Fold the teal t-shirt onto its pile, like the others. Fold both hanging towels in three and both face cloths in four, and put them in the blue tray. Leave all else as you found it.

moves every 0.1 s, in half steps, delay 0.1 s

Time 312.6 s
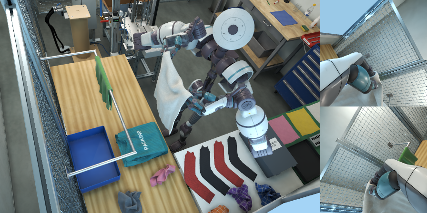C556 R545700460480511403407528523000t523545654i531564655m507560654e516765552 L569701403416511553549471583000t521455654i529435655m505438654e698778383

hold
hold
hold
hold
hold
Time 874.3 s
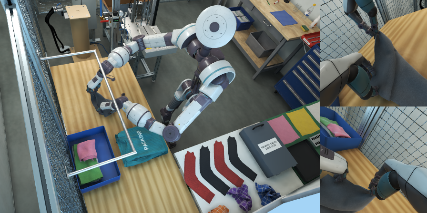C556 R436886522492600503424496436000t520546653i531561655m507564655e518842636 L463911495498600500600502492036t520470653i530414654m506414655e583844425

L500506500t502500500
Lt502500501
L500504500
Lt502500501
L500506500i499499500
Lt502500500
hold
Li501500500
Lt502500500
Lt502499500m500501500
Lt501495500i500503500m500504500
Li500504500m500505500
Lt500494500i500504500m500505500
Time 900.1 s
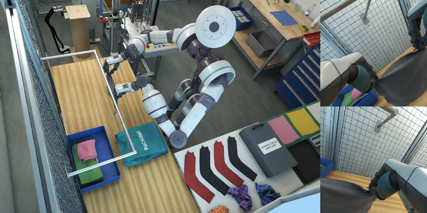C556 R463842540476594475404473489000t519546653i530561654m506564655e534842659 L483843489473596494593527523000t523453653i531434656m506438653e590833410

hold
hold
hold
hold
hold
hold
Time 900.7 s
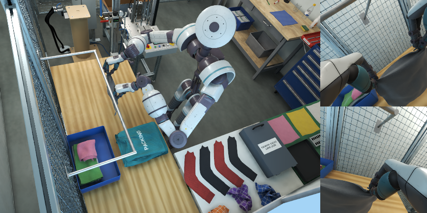C556 R463842540476594475404473489000t519546653i530561654m506564655e534842659 L483843489473596494593527523000t523453653i531434656m506438653e590833410

hold
R508504504 L508502504
R518508510500500498500e508492518 L518506508500500498500
R530512516 L530510514
R538516520500500498500 L536514518500500498500
R538522520502500496500 L536518520500500496500
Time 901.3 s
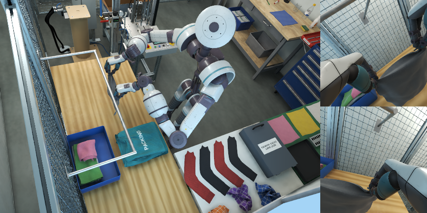C556 R466844542477594475404474489000t519546653i530561654m506564655e536841662 L487845491474596494594527523000t523453653i531434656m506438653e591835410

R532528518502500494500 L532524518500500494500e504508504
R516538514502498494500 L516536514500500492500e504508504
R500544508502498492500 L500544506500500492500e504510506
R486544500 L486544500502500494500
R476540494 L478540494
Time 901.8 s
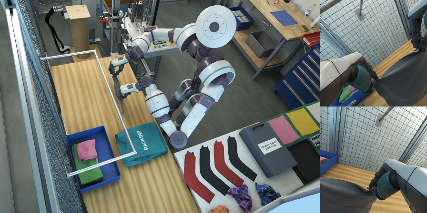C556 R473852546482595476403479488000t519546653i530560654m506564655e542841668 L493852495479598494595522523000t523453653i531434656m506438653e592838412

R468534490 L470534488
R462530488 L464530486
R460528486 L460528486
R460528488 L460528486
R462528488 L462528486e494498502
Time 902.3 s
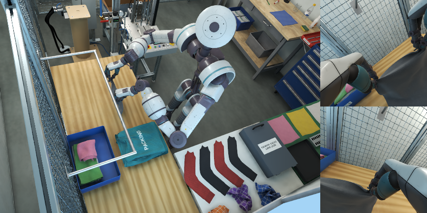C556 R464861543483596477403480488000t519546653i530560654m506564655e541845663 L485861492480598495595520524000t523453653i531434656m506438653e593840414

R462528488 L464530486498502502500
R462528486500500502500e492510482 L464530486
R462528486500500504500e492510482 L464530484500500502500
R462528486e494512480 L462528484500500504500
R464530486e494516478 L462530484
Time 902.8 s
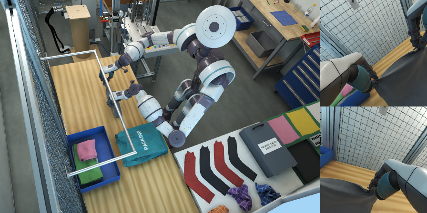C556 R454869540482596477403479488000t519546653i530560654m506564655e539848658 L475869489480598494595521523000t523453653i531434656m506438653e591841415

R462526486498500504500e494514476 L462526484500500504500
R462528486e494514476 L462528484
R460526486500502504500e492512474 L462526484500500504500
R460526486500502504500 L462526484
R460526484 L462528484500500504500
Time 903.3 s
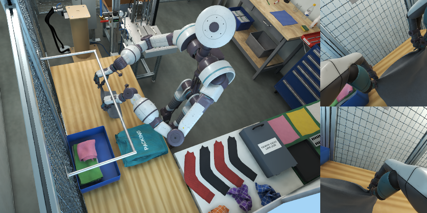C556 R444877536481595476403478488000t519546653i530560654m506564655e537852651 L465876485478597494594523523000t523453653i531434656m506438653e589842417

R460526484500500504500 L460526484498500504500
R460524484498500506500 L460524484498502506500
R460526486498502506500 L460524484
R460524486500502506500t506534485 L462526484500500506500e490502510
R460522484500502506500 L460522482
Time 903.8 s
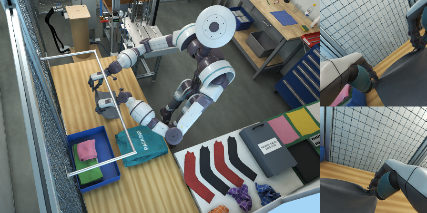C556 R434884532478594476404475489000t519546653i530560654m506564655e535855644 L455884481475597493594526522000t523453653i531434656m506438653e587844421

R458520485500502506500 L460522482498500506500
R460522486 L460520484498500506500
R466518488500500504500 L468518488
R476512490498500504500e492500486 L476512490500500504500
R488504496 L486504494
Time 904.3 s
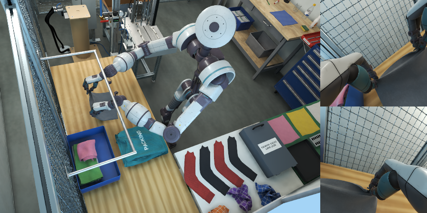C556 R424890527475594476405472490000t519546653i530560654m506564655e533857635 L445890476472596492593529523000t523453653i531434656m506438653e583844424

hold
hold
hold
R506502504500500502500 L502508500
R516504506500500504500 L504512502498502502500
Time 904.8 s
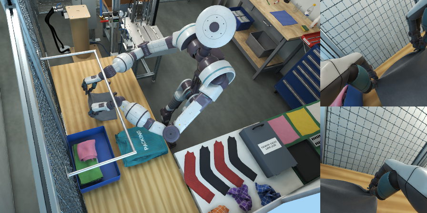C556 R423890527474593475405470490000t519546653i530560654m506564655e532857635 L443890476470595493592531523000t523453653i531434656m506438653e583844425

R530504510500502504500 L510516504498504504500
R538502512500502506500 L516514504498506506500
R542502515500502506500 L520512506
R542502513500502506500 L522508508500504504500e520506488
R542496513500502506500 L526502506500504506500e524504484
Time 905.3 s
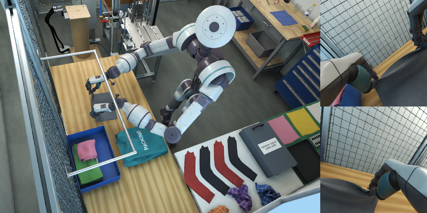C556 R430891530469592475406467491000t519547653i530560654m506564655e538860640 L446894477467594492592534520000t523453653i531434656m506438653e586847424

R542494511500504506500 L530498506498504508500e528508482
R542492511500504506500 L534496508498504506500
R542494511500504506500 L536498508500504506500
R540494510500506506500e530508518 L536498508500504506500
R542500511500506506500 L536500510498504508500
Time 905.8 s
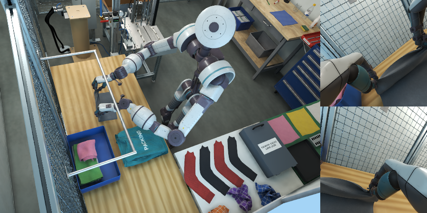C556 R441889532463590475408461495000t519547653i530560654m506565655e547864645 L453893479461592493591539516000t523453653i531434656m506438653e594849420

R542506513500504508500 L536506510498502508500
R542516513500504508500 L536512510500502506500
R540516510500504508500 L534512510500504506500
R538518510500506506500 L534512508498504508500e532512492
R538522510500506506500 L536518508498502508500
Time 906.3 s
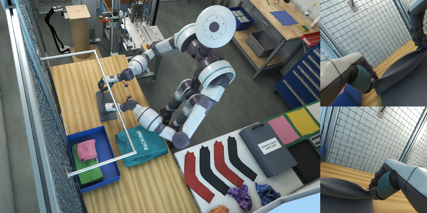C556 R452891536456587476411455499000t519547653i530560654m506565655e557867649 L462894482455589493588545513000t523453653i531434656m506438653e603853419

R536524508500504506500e540514508 L534518510498502506500
R536524508500504506500e538512508 L532518510500502506500
R534526510500504506500e538512506 L530518508500504506500
R532532510500506504500e540514502 L532526508500502504500
R528528508500504506500e538514500 L528522508498502504500
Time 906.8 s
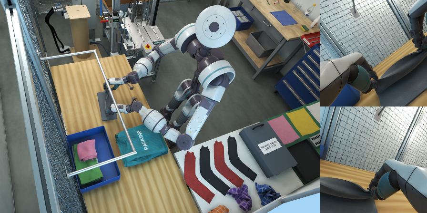C556 R461897538451584478413450503000t519547653i530560654m506565656e568871651 L471899485450586494586551511000t523453653i531434656m506438653e612858418

R522526506500504504500e532510500 L522518508500502504500
R516524506e522508500 L516518506
R506508502500502502500e510504500 L508504502500500502500
R504506502 L504504500
hold
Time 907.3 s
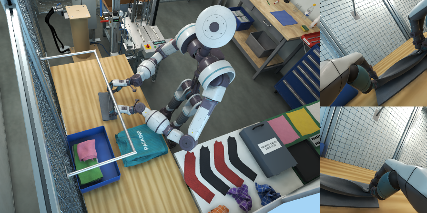C556 R466902540448583479415448505000t519547653i530560654m506565656e574873651 L476903486447585494584553510000t523453653i532434656m506438653e617860419

L498500498
hold
hold
hold
R492492498 L494492498500500498500
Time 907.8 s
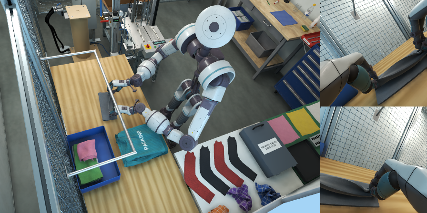C556 R466902540448583479415448505000t519547653i530560654m506565656e575873651 L476903486447585494584553510000t523453653i532434656m506438653e617860419

R484486496500498498500 L486486496
R474478494500496494500 L476478492500500496500
R468474492500496494500 L470478492500498494500
R462472490500496494500 L464476490500498494500
R462474490502496494500 L464478490500498494500e460476496
